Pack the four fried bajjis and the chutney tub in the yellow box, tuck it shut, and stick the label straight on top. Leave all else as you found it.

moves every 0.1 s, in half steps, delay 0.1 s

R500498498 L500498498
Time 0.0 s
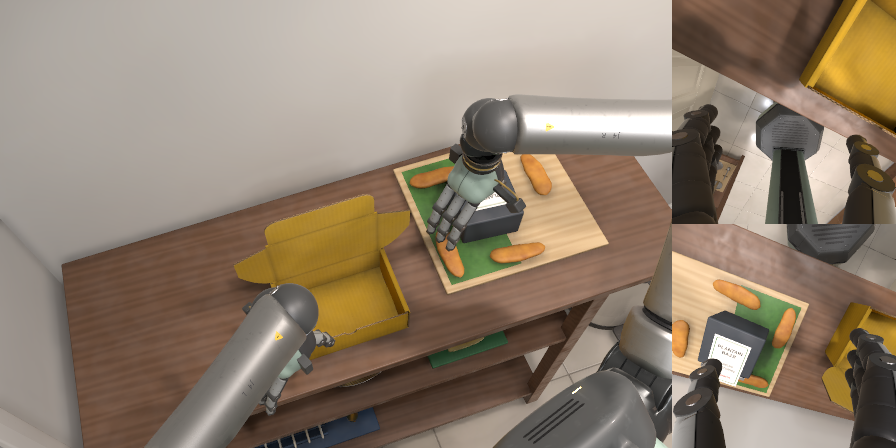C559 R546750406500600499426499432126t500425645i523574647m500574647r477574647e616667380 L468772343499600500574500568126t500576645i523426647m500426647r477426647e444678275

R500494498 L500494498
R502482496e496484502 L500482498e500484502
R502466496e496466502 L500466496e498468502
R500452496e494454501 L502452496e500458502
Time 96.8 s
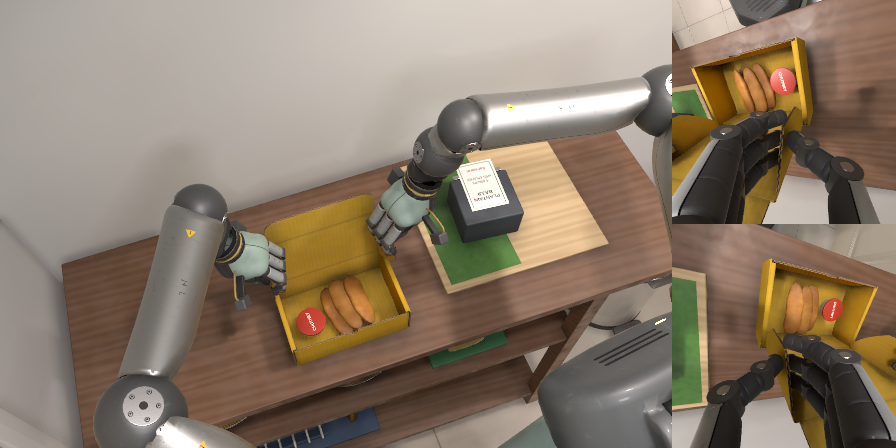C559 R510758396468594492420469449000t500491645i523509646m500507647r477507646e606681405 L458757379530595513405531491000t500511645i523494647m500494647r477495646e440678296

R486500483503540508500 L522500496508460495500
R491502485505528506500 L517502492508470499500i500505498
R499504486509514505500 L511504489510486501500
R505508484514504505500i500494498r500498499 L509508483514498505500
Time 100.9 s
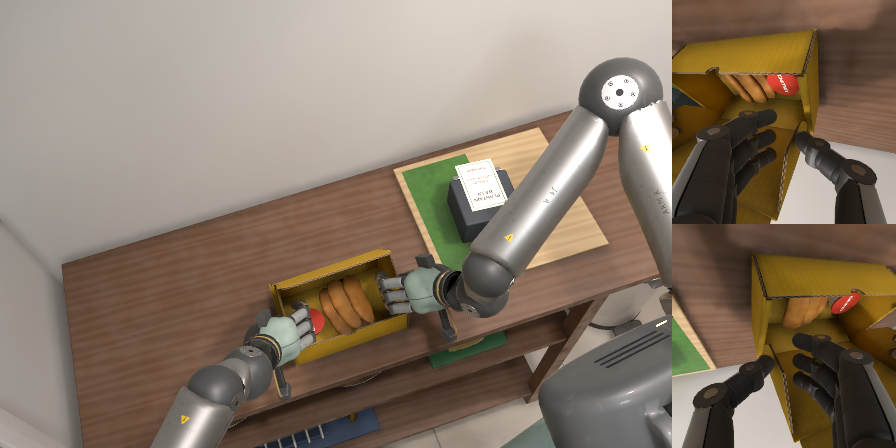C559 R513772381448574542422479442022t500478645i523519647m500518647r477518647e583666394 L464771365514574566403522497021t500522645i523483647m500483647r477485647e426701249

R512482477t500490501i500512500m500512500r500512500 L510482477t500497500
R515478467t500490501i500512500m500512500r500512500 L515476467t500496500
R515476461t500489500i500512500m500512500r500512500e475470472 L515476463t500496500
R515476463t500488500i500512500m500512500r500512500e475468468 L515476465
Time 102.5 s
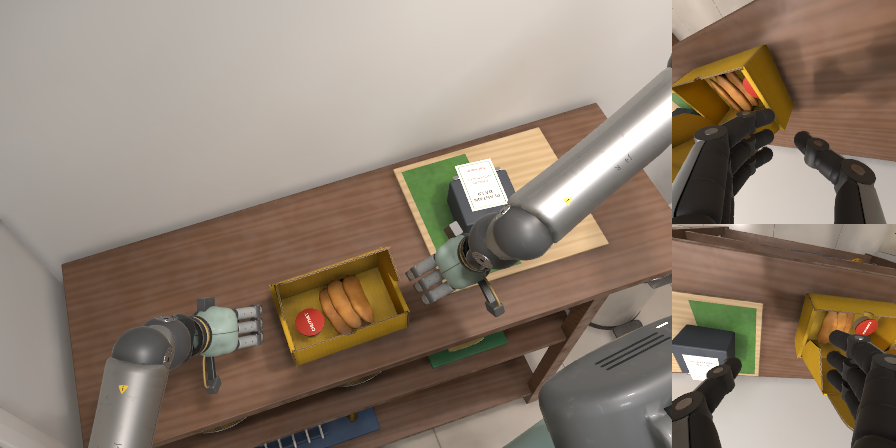C559 R534751378483595525417500444089t500446645i523553646m500552647r477553646e605647388 L444766365531584544405527515020t500520645i523482647m500482647r477482647e426695258

R468446501480462480500 L481504578484534503500
R464460499485462485500 L494504573486528503500
R462468497487464487500 L502510568488524503500
R447474495491458489500e433486472 L519514575490520503500
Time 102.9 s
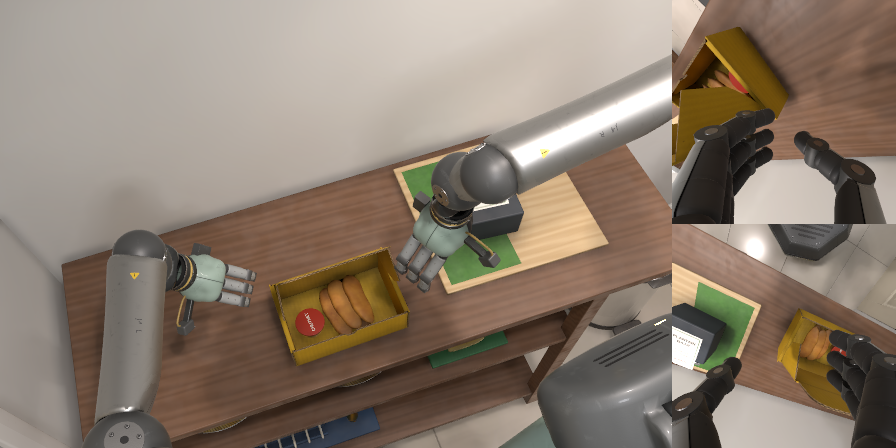C559 R527739379495600506438501422089t500446645i523553646m500552647r477553646e603645386 L440768382539589524412529536020t500520645i523482647m500482647r477482647e435688293

R417484487495442494500e406486460 L554526582494516503500
R390490478500428498500e387492450 L580534581496510502500
R381496473500426500500e382502442 L584536569
R385498472500428500500 L575530552
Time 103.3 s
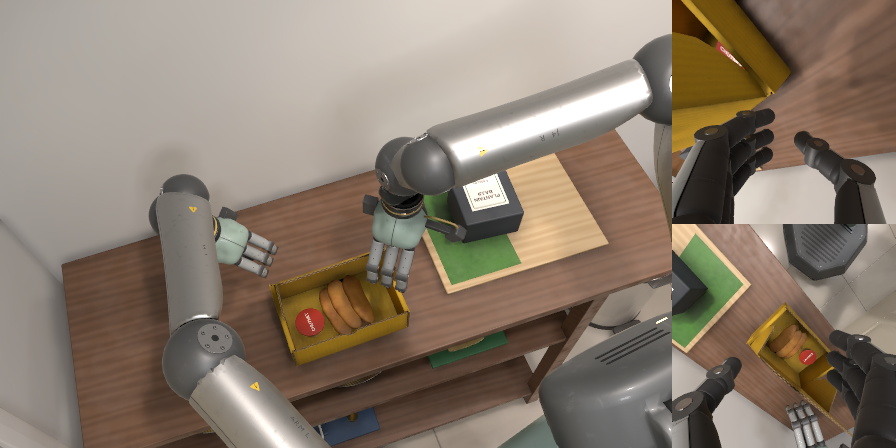C559 R510735377500600500474500403089t500446645i523553646m500552647r477553646e585642378 L450773399541590514416531546020t500520645i523482647m500482647r477482647e454691319

R395498475502434502500 L557522535
R414498482502446502500 L538512521
R439498487500460502500
R463498491500476502500 L506498499
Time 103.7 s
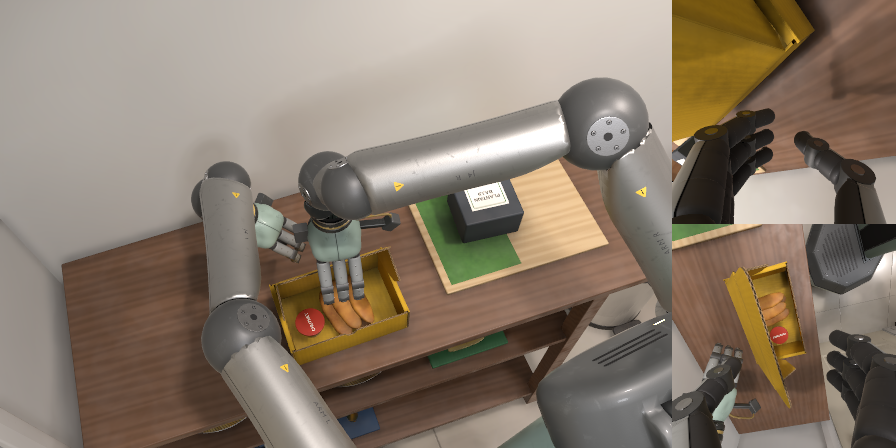C559 R487735372500600500522500403089t500446645i523553646m500552647r477553646e564644364 L462779408540590514416530546020t500520645i523482647m500482647r477482647e462696326

hold
R502500498500498502500
hold
R504498500
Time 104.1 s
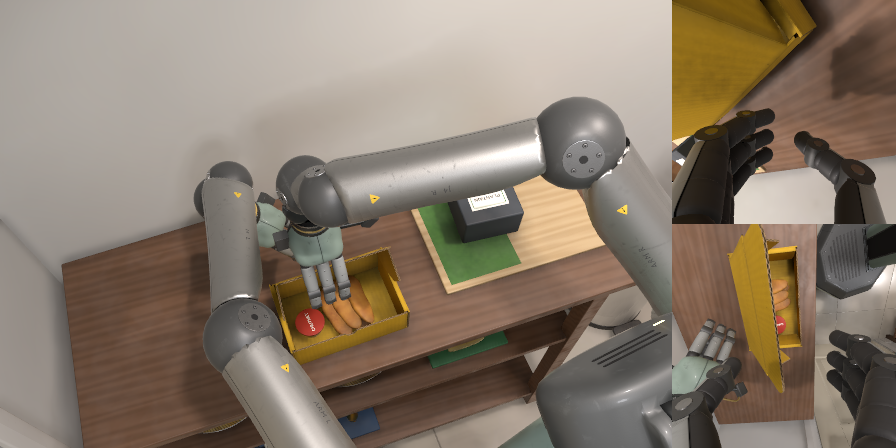C559 R481735371500600500533500406089t500446645i523553646m500552647r477553646e560645361 L462779409540590514416530546020t500520645i523482647m500482647r477482647e462696326

hold
hold
L504500496
hold
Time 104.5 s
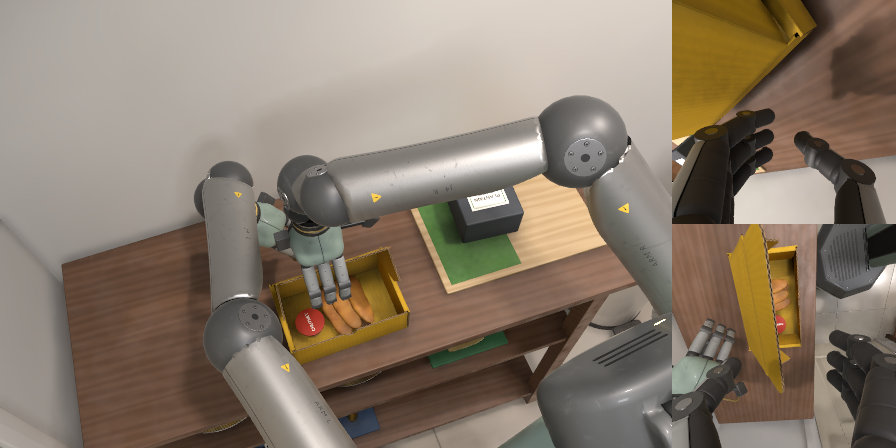C559 R481735371500600500533500406089t500446645i523553646m500552647r477553646e560645361 L462779409540590514416530546020t500520645i523482647m500482647r477482647e462696326

hold
L504498496
hold
R504502500
R510520503
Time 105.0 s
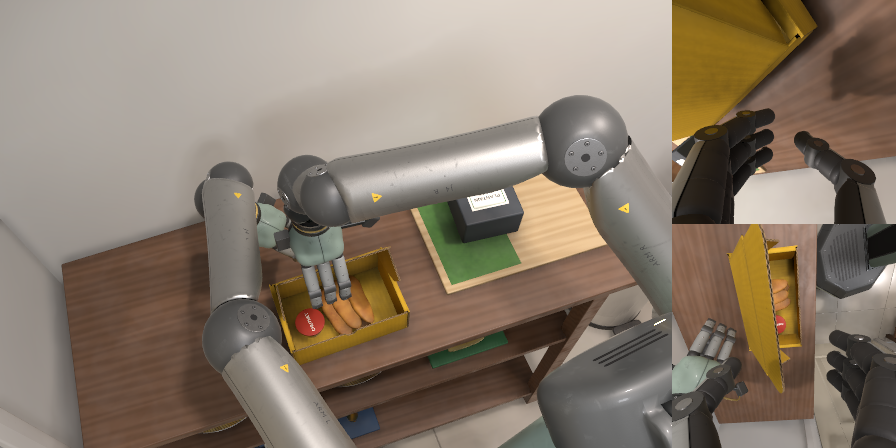C559 R482735371500600500533500406089t500446645i523553646m500552647r477553646e560645361 L462779408540590514416530546020t500520645i523482647m500482647r477482647e462696326

R519542506
R524560504502498500500
R528570497
R528568475500498500500
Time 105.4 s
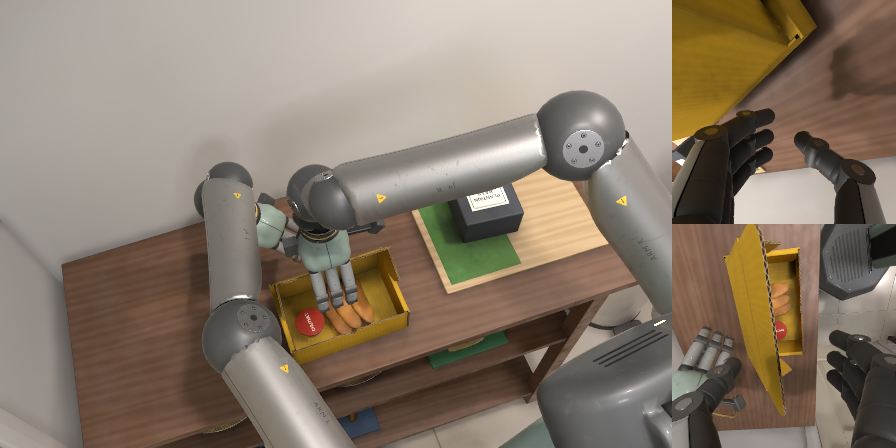C559 R484744372500600500533500406089t500446645i523553646m500552647r477553646e561648366 L462779408540590514416530546020t500520645i523482647m500482647r477482647e462696326

R526564452e493520515
R520560450
R516556458
R513556469
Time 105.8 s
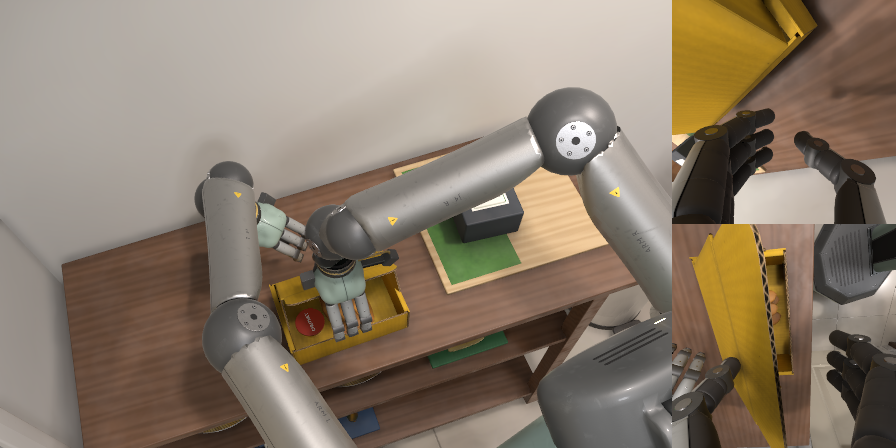C559 R489758365500600500534500406089t500445645i523553646m500552647r477553646e560652370 L462779408540590514416530546020t500520645i523482647m500482647r477482647e462696326

R510554477
R508550481
R509542483t500501499
R507526489
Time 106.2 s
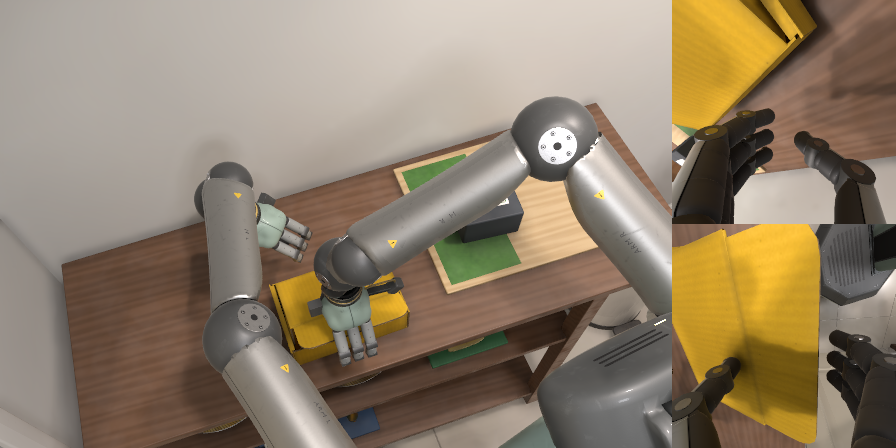C559 R491770359500600500534500406089t500445645i523553646m500552647r477553646e557658372 L462779408540590514416530546020t500520645i523482647m500482647r477482647e462696326

hold
R501484506
R495464516
R492452527
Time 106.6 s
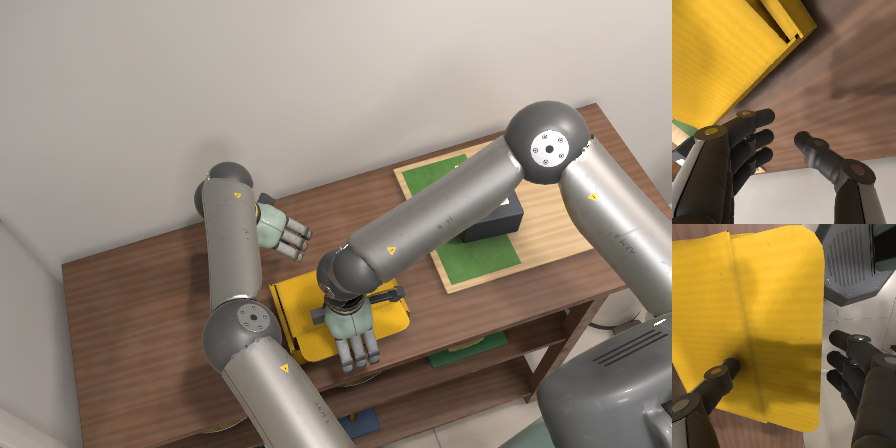C559 R492772358500600500534500406089t500445644i523553646m500552647r477553646e556660373 L462779408540590514416530546020t500520645i523482647m500482647r477482647e462696326

R491448531t500500501
R489444533e507476485
R489442529
R485434515
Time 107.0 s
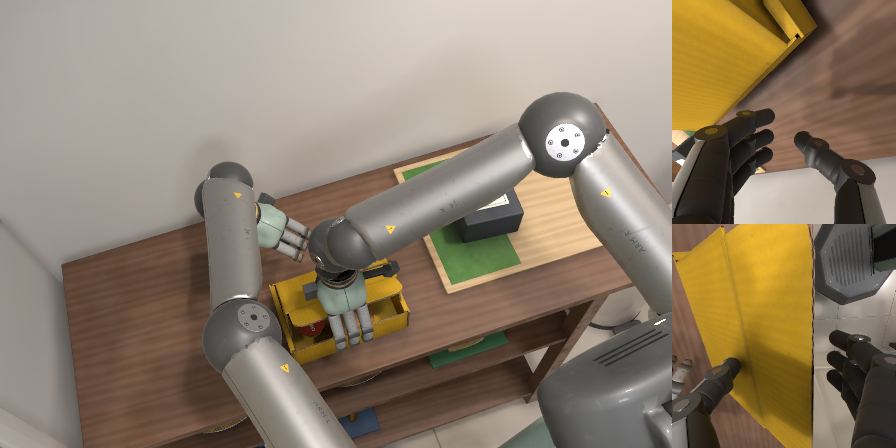C559 R489761365500600500534500406089t500445645i523553646m500552647r477553646e559654371 L462779408540590514416530546020t500520645i523482647m500482647r477482647e462696326

R484424505
R486418499
R486420497
R485440507
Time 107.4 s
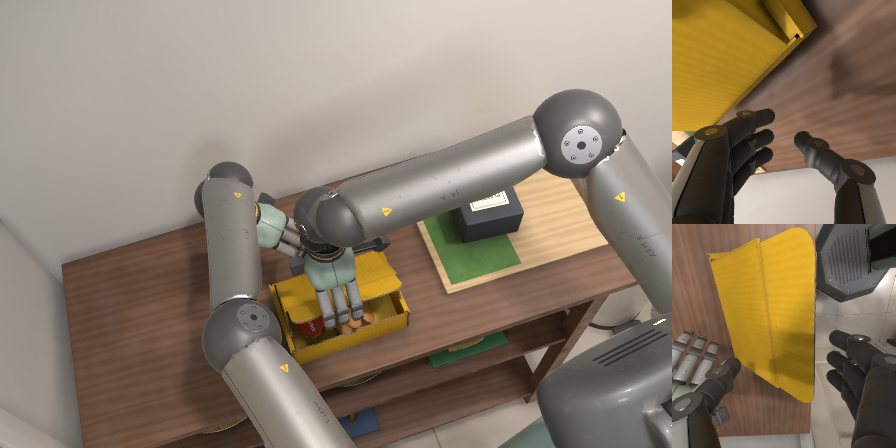C559 R485746368500600500534500406089t500445645i523553646m500552647r477553646e561648366 L462779408540590514416530546020t500520645i523482647m500482647r477482647e462696326

R487466517
R493484515
hold
hold
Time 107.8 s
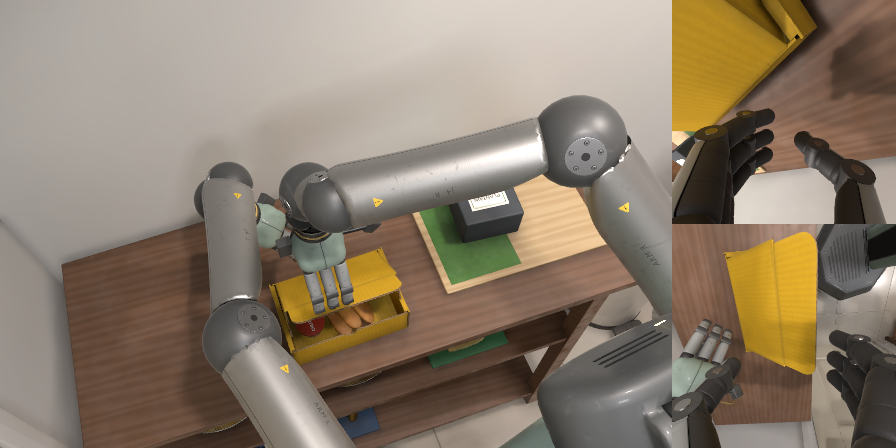C559 R482737370500600500534500406089t500445645i523553646m500552647r477553646e560646362 L462779408540590514416530546020t500520645i523482647m500482647r477482647e462696326

hold
hold
hold
R504500502
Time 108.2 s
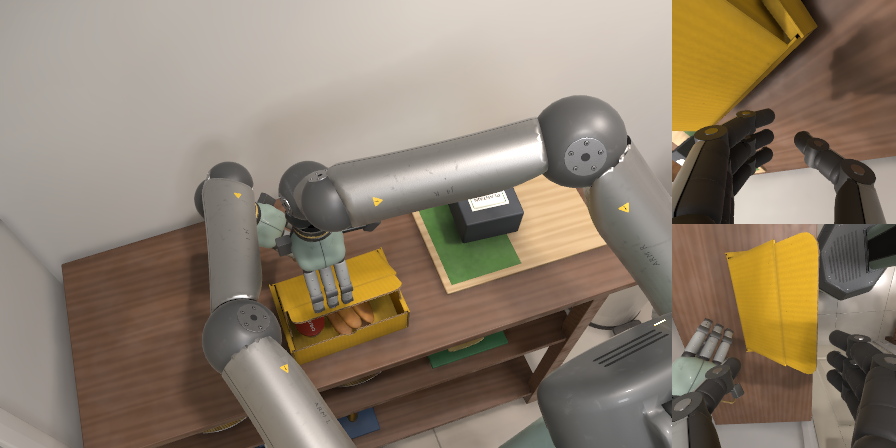C559 R482737370500600500534500406089t500445645i523553646m500552647r477553646e560646361 L462779408540590514416530546020t500520645i523482647m500482647r477482647e462696326

hold
R504500500
hold
hold
R502518498 L513516489
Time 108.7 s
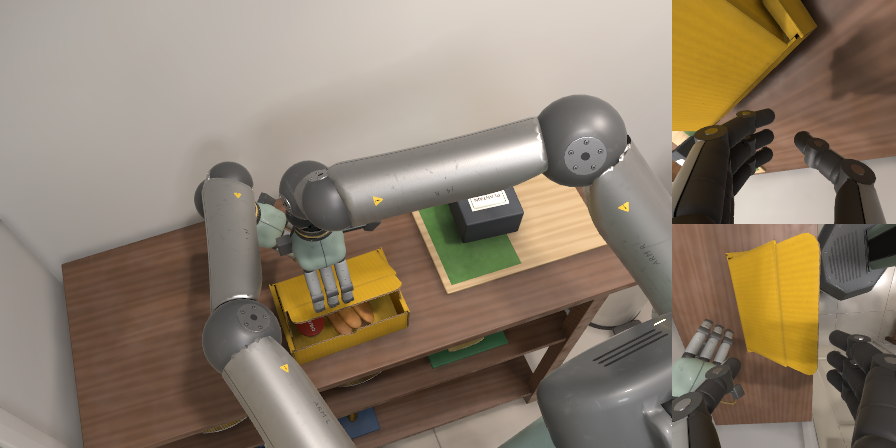C559 R482737370500600500534500406089t500445645i523553646m500552647r477553646e560646362 L462779408540590514416530546020t500520645i523482647m500482647r477482647e462696326

R502538500 L520532482
R500540500 L520536478500498500500
R500530500 L518528480
R504522498 L513514487
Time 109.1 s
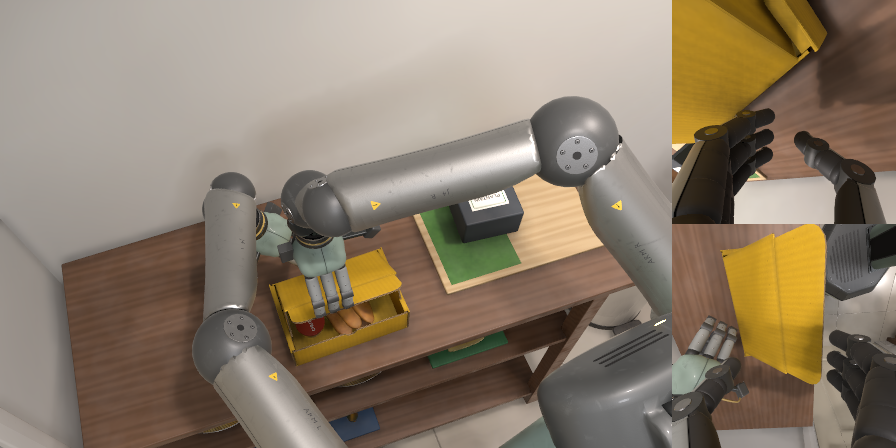C559 R482743370500600500534500406089t500445645i523553646m500552647r477553646e558649364 L465785406540590514416530545020t500520645i523482647m500482647r477482647e457698323

R506520497 Li500500499
R506522495
R507526491
R507532489m500499500e490512505
